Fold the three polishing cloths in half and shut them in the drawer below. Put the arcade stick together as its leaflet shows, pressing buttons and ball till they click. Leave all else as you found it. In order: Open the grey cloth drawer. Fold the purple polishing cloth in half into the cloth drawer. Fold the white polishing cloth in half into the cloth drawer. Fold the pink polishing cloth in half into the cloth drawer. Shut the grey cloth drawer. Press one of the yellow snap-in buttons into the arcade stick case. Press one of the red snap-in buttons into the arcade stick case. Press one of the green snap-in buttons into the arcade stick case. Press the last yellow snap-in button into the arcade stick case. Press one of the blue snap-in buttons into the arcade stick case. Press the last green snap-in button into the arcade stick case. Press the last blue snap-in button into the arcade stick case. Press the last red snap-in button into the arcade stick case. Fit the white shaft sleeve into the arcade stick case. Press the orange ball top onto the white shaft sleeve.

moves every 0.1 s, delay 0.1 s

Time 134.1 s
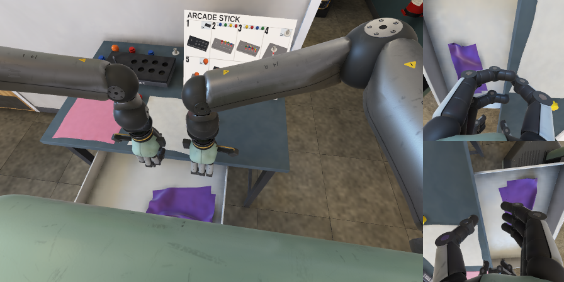C560 R495651313500600500485500401043t500462645i523517644m500522648r477517644e562550313 L454650320500600500515500599032t500539645i523522615m500489647r477522615e388549312 E508560

Ri500486494m500490499r500486494 Li500501495r500501495
Ri500487493r500487493 Li500501495r500501495
Ri500487492r500487492 Li500500495r500500495
Ri500488492r500488492 Li500500495r500500495
Ri500488491r500488491 Li500500495r500500495
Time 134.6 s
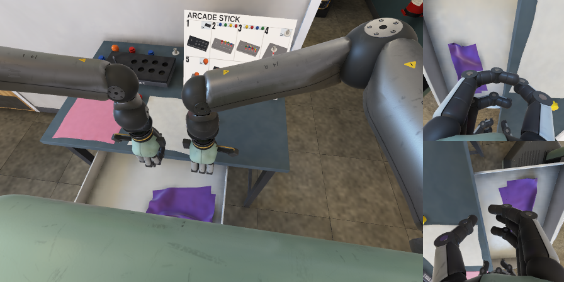C560 R495651313500600500485500401033t500461645i523499636m500512647r477499636e562550313 L454650320500600500515500599032t500539645i523523608m500489647r477523608e388549312 E508560

Ri500489491r500489491 Li500500495r500500495
Ri500489490r500489490 Lt500499500i500499495r500500495
Ri500490490r500490490 Lt500495498i500499495r500499495
R501500499i500493491r500493491 L501499498t500496498i500499496r500499496
R501502496i500496493r500496493 L500502495500499500500
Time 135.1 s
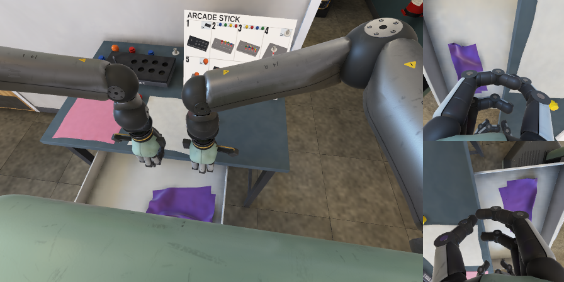C560 R495651313500600500485500401033t500461645i523482622m500511647r477482622e562550313 L454650320500600500515500599030t500537644i523522600m500489647r477522600e388549312 E508560

R502505492500502500500i500498494r500498494 L498505491500498500500t500498498
R503508489500503500500i500499495r500499495 L497507488500497501500t500498498
R504509487501502500500i500499495r500499495 L496508487500497501500t500498498
R504511485501503500500i500499495r500499495 L496511484500497500500t500497498
R504513483500504500500i500499495r500500495 L495512482500496500500t500497498
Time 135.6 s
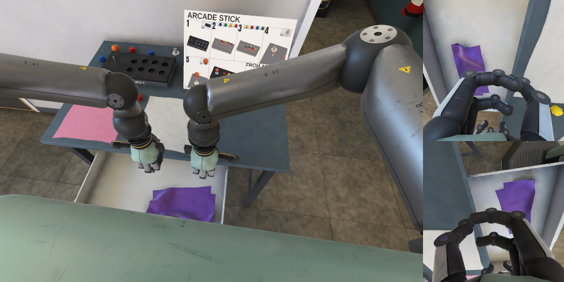C560 R496655309500600500481500402033t500461645i523478612m500511647r477477612e562554313 L453654315500600500511500599026t500532641i523522598m500489647r477522598e386552310 E508560

R505515481500504500500i500500495r500500495 L494514479500495500500t500497498
R506516480500504500500i500500495r500500495 L494515478500494500500
R506517477500505500500i500500495r500500495 L494517476500494500500
R506519476500505500500t500499500i500501495r500500495 L493518475500494500500
R505521477500505500500t500503499i500501495r500501495e499516498 L493519475501494500500e495512493
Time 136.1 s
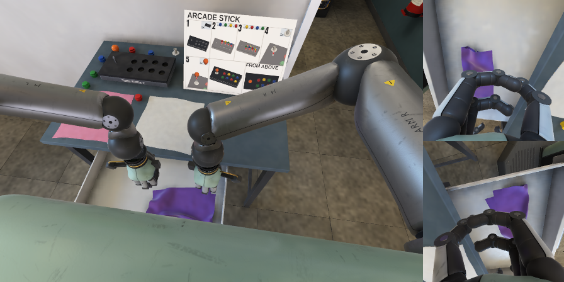C560 R498663299500600500474500403032t500461644i523477604m500511647r477477604e563560313 L449661305500600500502500600022t500529639i523522598m500489647r477522598e384557308 E508560

R504521480500505500500t500505498i500501496r500501496e498517497 L494520477501495500500t500501501
R503522485t500504498i500501496r500501496e498516497 L496521483500497500500
R501523489 L498522488
R500521493t500502498 L499522492
R500519496t500502498 L500520495
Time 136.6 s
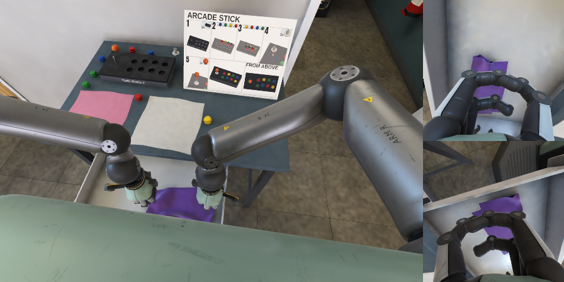C560 R500675290501600500468500405028t500465642i523478598m500511647r477478598e561569311 L446673295500600500494500600023t500530639i523522598m500489647r477522598e382565305 E508560

R501517497t500503498 L500518497
R501515498t500503498 L500515498
R501513499t500503498 L501513498
R501510499 L501510498
R501507499 L501507499
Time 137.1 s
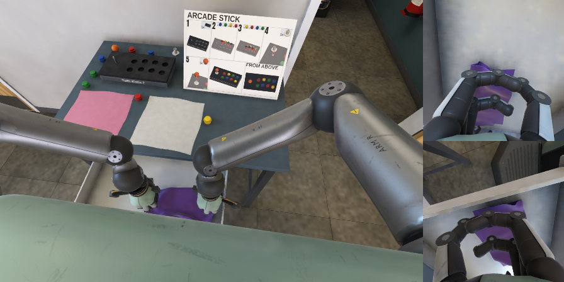C560 R500685289501600500468500405024t500470639i523479597m500511647r477478597e560576309 L446684293500600500494500600023t500530639i523522598m500489647r477522598e384571304 E508560

R500504499 L501504499
R500502499 L501502500
hold
L500499499
hold
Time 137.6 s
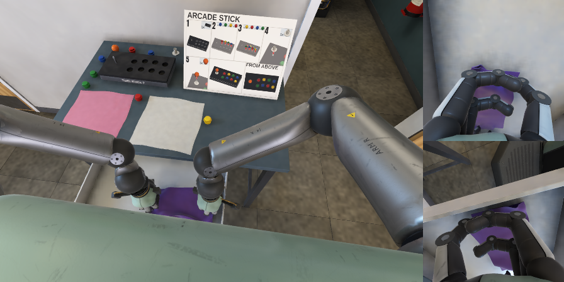C560 R499687289501600500468500405023t500471639i523479597m500511647r477478597e560577309 L446686294500600500494500600023t500530639i523522598m500489647r477522598e384572304 E508560

hold
hold
Li500496509r500496509
Li500495510r500496510
Li500496509r500496509
Li500498507r500498507
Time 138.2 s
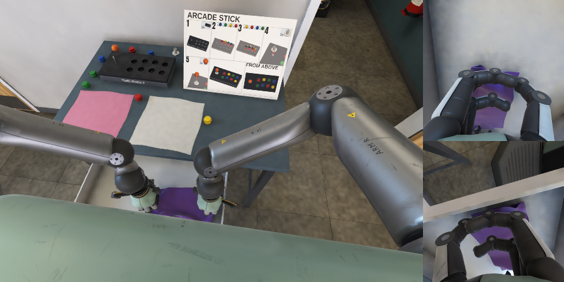C560 R499687289501600500468500405023t500471639i523479597m500511647r477478597e560577309 L446686293500600500494500600023t500530639i523518606m500489647r477519606e384572304 E508560

Li500499506r500499506
Li500499505r500499505
Li500499505r500499505
Li500499505r500499505
Li500499505r500499505
Li500499505r500499505
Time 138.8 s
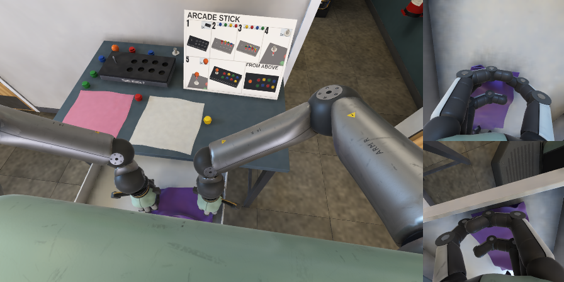C560 R500687289501600500468500405023t500471639i523479597m500511647r477478597e560577309 L446686293500600500494500600024t500530641i523516616m500489647r477517617e384572304 E508560

Lt500502501i500499505r500499505
Lt500508503i500499505r500498505
Rt500498501i500501507r500502507 Lt500508504i500499505r500498505
Rt500500501i500504510r500504510 Li500499503r500499503
Ri500504509r500504509
